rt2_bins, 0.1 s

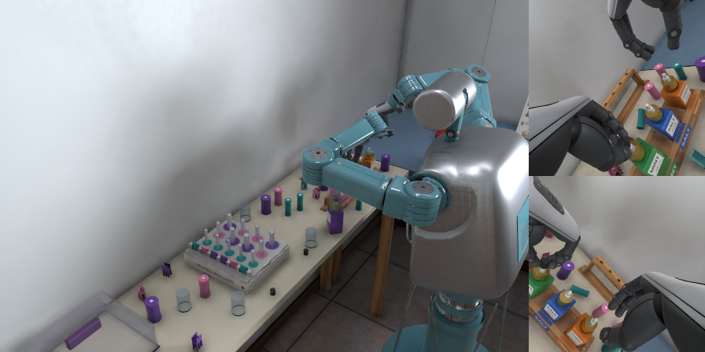R 460 -243 998, 0 0 -100, 100 9 0, 27, tips 15 25 124, 24 68 126, 6 67 125. L 474 -85 949, 5 -2 -100, -92 39 -5, 10, tips 16 -33 124, 24 -58 126, 6 -57 125. Base. Camera -222 1298 1784, 53 -68 -50, -79 -61 -2

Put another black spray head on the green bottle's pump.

0 128 128 128 128 128 128 186 128 127 129 128 128 128 128 128 128 128 128 129 128 128 127 219 128 129 128 128 127 128 128 127 128 128 128 128
